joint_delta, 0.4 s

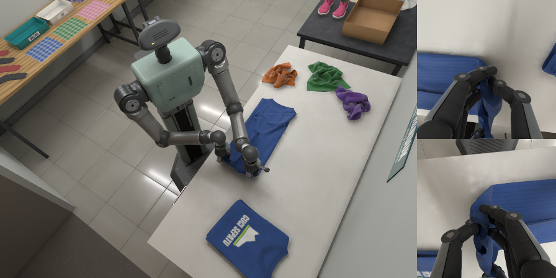R joints 5 -5 -43 108 10 -114 -78, 376 50 896, -3 7 -100, -38 92 8, 2, tips 0 -13 144, 23 -3 144, 0 7 148, -23 -4 143. L joints 22 3 -27 90 23 -114 115, 542 125 893, -3 7 -100, 39 -92 -8, 1, tips 0 10 143, 23 9 141, 0 -9 148, -23 1 144. Torso joints 834. Base. Camera 1048 -256 2266, -51 18 -84, 53 84 -14

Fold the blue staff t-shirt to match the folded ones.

R501500498500500500502498t500524487i500494496m500483492r500494496 L496500504504501504497499t500481490i500501500m500518492r500506497 B470566500
